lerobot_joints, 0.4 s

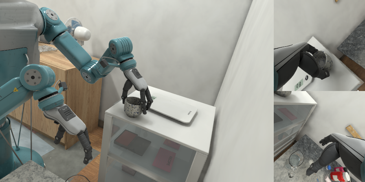R joints 46 3 -34 108 -2 -101 34, 563 -67 774, 0 0 -100, 100 0 0, 96, tips 15 -12 123, 21 106 124, 4 106 125. L joints 59 16 -22 100 21 -99 19, 631 181 843, 0 1 -100, -99 12 0, 73, tips 15 -6 124, 21 -100 126, 4 -88 125. Torso joints 163. Camera 863 -399 1167, -34 86 -39, 89 42 16
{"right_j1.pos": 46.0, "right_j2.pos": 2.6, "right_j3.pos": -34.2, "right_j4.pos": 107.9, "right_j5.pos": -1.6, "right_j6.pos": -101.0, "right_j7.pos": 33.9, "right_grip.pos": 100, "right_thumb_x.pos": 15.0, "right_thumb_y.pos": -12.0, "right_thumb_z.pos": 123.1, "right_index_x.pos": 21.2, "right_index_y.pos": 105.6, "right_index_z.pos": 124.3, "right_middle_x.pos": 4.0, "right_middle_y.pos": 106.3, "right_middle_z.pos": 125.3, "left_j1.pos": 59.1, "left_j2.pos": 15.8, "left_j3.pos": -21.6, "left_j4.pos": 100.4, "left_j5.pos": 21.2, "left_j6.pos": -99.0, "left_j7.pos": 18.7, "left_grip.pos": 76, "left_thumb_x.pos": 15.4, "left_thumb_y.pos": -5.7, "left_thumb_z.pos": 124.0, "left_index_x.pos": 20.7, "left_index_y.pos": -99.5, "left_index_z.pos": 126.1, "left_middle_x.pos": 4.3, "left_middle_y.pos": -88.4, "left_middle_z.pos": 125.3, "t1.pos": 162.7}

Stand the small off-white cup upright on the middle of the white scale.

{"right_j1.pos": 46.0, "right_j2.pos": 2.6, "right_j3.pos": -34.2, "right_j4.pos": 107.9, "right_j5.pos": -1.6, "right_j6.pos": -101.0, "right_j7.pos": 33.9, "right_grip.pos": 100, "right_thumb_x.pos": 15.0, "right_thumb_y.pos": -12.0, "right_thumb_z.pos": 123.1, "right_index_x.pos": 21.2, "right_index_y.pos": 105.6, "right_index_z.pos": 124.3, "right_middle_x.pos": 4.0, "right_middle_y.pos": 106.3, "right_middle_z.pos": 125.3, "left_j1.pos": 60.8, "left_j2.pos": 15.5, "left_j3.pos": -21.3, "left_j4.pos": 100.5, "left_j5.pos": 21.7, "left_j6.pos": -100.8, "left_j7.pos": 18.7, "left_grip.pos": 57, "left_thumb_x.pos": 16.3, "left_thumb_y.pos": -23.7, "left_thumb_z.pos": 124.0, "left_index_x.pos": 20.8, "left_index_y.pos": -92.1, "left_index_z.pos": 127.7, "left_middle_x.pos": 4.3, "left_middle_y.pos": -81.8, "left_middle_z.pos": 124.4, "t1.pos": 162.7}
